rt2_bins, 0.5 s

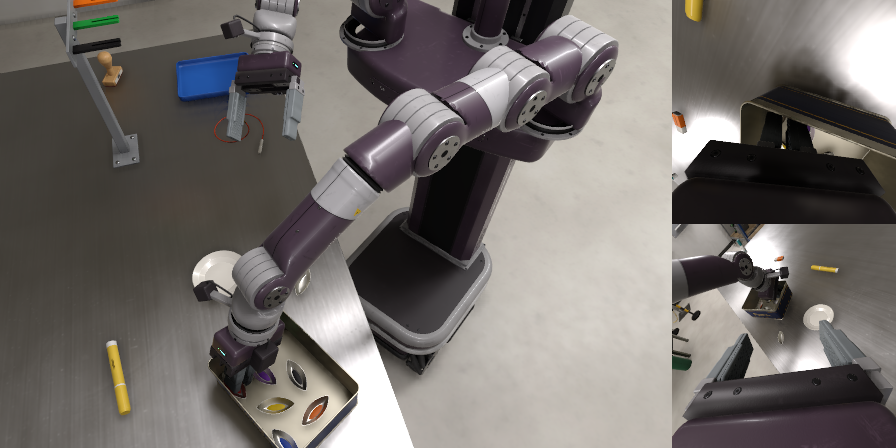R 421 -143 223, 74 46 -50, 35 -89 -29, 94. L 698 41 20, 38 -4 -93, -92 9 -38, 12. Camera 796 321 782, -45 -37 -81, -63 78 -1

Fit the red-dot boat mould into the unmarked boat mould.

0 128 128 128 128 128 128 0 128 128 128 128 128 128 255
